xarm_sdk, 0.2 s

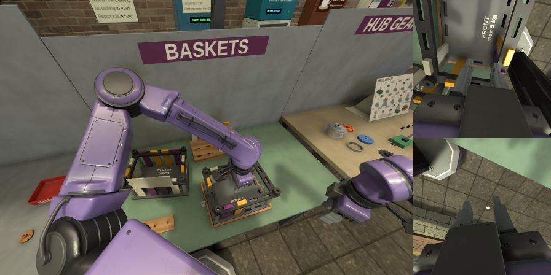R 409 -234 1052, 0 0 -100, 97 -25 0, 38. L 393 47 1005, 0 -1 -100, -75 -66 0, 34. Base. Camera 122 36 1510, 63 31 -71, 45 -90 0
right.set_servo_cartesian([408.7, -234.2, 1051.6, -179.9, 0.2, 75.3])
right.set_gripper_position(343)
left.set_servo_cartesian([393.3, 46.7, 1004.9, 179.9, -0.3, -48.5])
left.set_gripper_position(306)
base.move(0.0, 0.0, 0.0)

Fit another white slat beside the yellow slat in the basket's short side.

right.set_servo_cartesian([409.1, -234.0, 1051.4, -179.9, 0.2, 75.3])
left.set_servo_cartesian([436.4, 101.4, 1004.8, 180.6, 0.1, -48.4])
